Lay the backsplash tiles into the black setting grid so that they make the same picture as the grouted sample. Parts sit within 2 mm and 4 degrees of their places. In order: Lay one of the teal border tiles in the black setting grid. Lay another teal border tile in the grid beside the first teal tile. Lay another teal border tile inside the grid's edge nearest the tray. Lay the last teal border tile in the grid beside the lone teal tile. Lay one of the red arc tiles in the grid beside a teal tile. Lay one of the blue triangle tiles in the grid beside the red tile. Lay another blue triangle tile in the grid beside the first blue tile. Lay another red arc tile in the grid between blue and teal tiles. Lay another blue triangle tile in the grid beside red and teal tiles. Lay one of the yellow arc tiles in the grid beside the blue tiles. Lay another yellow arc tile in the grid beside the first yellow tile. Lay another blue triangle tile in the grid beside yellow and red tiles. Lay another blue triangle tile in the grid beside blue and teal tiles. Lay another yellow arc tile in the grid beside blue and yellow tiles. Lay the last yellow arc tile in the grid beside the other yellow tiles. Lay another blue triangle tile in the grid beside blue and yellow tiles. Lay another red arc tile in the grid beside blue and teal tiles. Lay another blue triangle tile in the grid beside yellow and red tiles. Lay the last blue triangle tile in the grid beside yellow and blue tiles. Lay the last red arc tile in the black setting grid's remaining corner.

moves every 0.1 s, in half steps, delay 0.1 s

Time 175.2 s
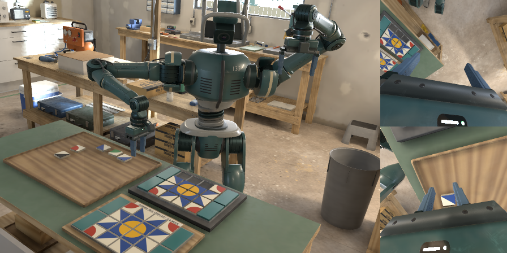C521 R463673599499600500444500417044e408600647 L605576591500600500600500505110e653547643

hold
hold
R485500510500500500513
R468500521
R441502539500502500500
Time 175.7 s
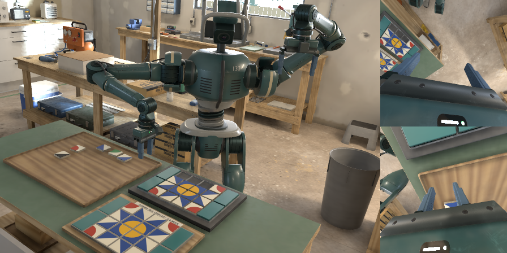C521 R467673597499600500443500418046e409600640 L605576591499600500600501505110e653547643

R420504550
R414508555
R421512552500502500500
R442514536
R466510522
